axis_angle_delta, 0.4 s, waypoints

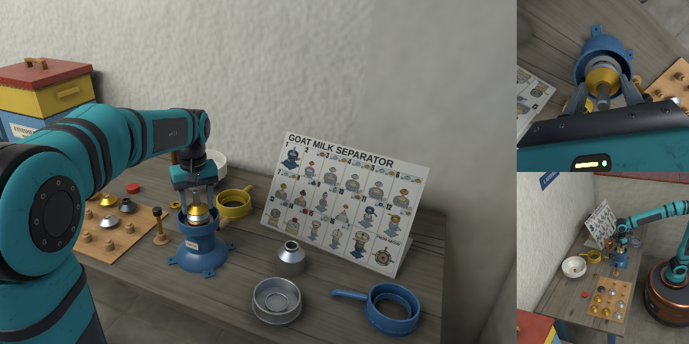R 562 141 158, 0 0 -100, -71 71 0, 57. Camera -103 -331 724, 79 35 -50, 41 -91 0

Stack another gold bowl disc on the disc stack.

position: -0.1 0.0 -1.3; rotation: 0.34 -0.44 -0.83 0.6; gripper: 4.7
